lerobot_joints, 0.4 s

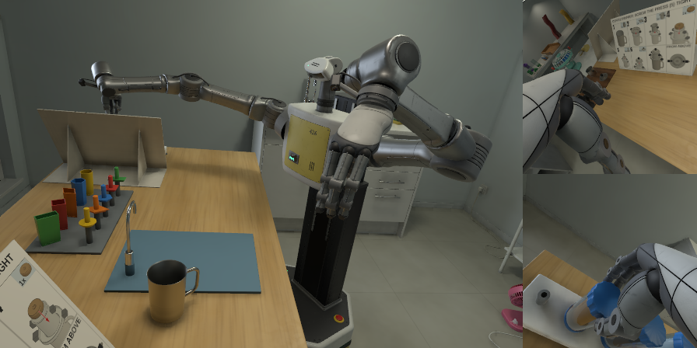R joints 89 66 -93 45 76 -104 114, 655 -697 172, 0 0 -100, -53 -85 0, 53, tips 13 16 134, 26 85 136, 7 85 136, -11 47 60. L joints 85 93 -52 92 81 -91 44, 609 571 366, 0 0 -100, -91 -42 0, 104, tips 9 10 133, 25 -112 135, 6 -113 135, -11 -113 131. Torso joints 625. Base. Camera 1035 898 601, -57 -72 -39, -81 58 10
{"right_j1.pos": 89.1, "right_j2.pos": 65.8, "right_j3.pos": -93.3, "right_j4.pos": 45.3, "right_j5.pos": 76.1, "right_j6.pos": -104.4, "right_j7.pos": 114.2, "right_grip.pos": 51, "right_thumb_x.pos": 12.9, "right_thumb_y.pos": 15.9, "right_thumb_z.pos": 133.9, "right_index_x.pos": 26.4, "right_index_y.pos": 84.7, "right_index_z.pos": 135.9, "right_middle_x.pos": 6.7, "right_middle_y.pos": 84.8, "right_middle_z.pos": 135.7, "right_ring_x.pos": -10.7, "right_ring_y.pos": 46.7, "right_ring_z.pos": 60.2, "left_j1.pos": 85.2, "left_j2.pos": 92.9, "left_j3.pos": -52.2, "left_j4.pos": 92.2, "left_j5.pos": 80.9, "left_j6.pos": -90.9, "left_j7.pos": 43.5, "left_grip.pos": 100, "left_thumb_x.pos": 8.8, "left_thumb_y.pos": 10.0, "left_thumb_z.pos": 133.1, "left_index_x.pos": 24.9, "left_index_y.pos": -112.4, "left_index_z.pos": 134.8, "left_middle_x.pos": 6.5, "left_middle_y.pos": -112.6, "left_middle_z.pos": 135.3, "left_ring_x.pos": -11.3, "left_ring_y.pos": -113.1, "left_ring_z.pos": 131.3, "t1.pos": 624.8, "forward.pos": 0.0, "left.pos": 0.0, "turn_left.pos": 0.0}

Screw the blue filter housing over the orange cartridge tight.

{"right_j1.pos": 89.3, "right_j2.pos": 76.8, "right_j3.pos": -93.0, "right_j4.pos": 66.0, "right_j5.pos": 72.7, "right_j6.pos": -94.4, "right_j7.pos": 104.7, "right_grip.pos": 64, "right_thumb_x.pos": 11.7, "right_thumb_y.pos": 9.7, "right_thumb_z.pos": 133.9, "right_index_x.pos": 25.4, "right_index_y.pos": 93.1, "right_index_z.pos": 135.9, "right_middle_x.pos": 6.7, "right_middle_y.pos": 92.1, "right_middle_z.pos": 135.7, "right_ring_x.pos": -10.7, "right_ring_y.pos": 43.7, "right_ring_z.pos": 67.2, "left_j1.pos": 84.9, "left_j2.pos": 93.1, "left_j3.pos": -52.2, "left_j4.pos": 92.5, "left_j5.pos": 81.0, "left_j6.pos": -90.7, "left_j7.pos": 43.7, "left_grip.pos": 100, "left_thumb_x.pos": 8.8, "left_thumb_y.pos": 10.0, "left_thumb_z.pos": 133.1, "left_index_x.pos": 24.9, "left_index_y.pos": -112.4, "left_index_z.pos": 134.8, "left_middle_x.pos": 6.5, "left_middle_y.pos": -112.6, "left_middle_z.pos": 135.3, "left_ring_x.pos": -11.3, "left_ring_y.pos": -113.1, "left_ring_z.pos": 131.3, "t1.pos": 626.5, "forward.pos": 0.0, "left.pos": 0.0, "turn_left.pos": 0.0}
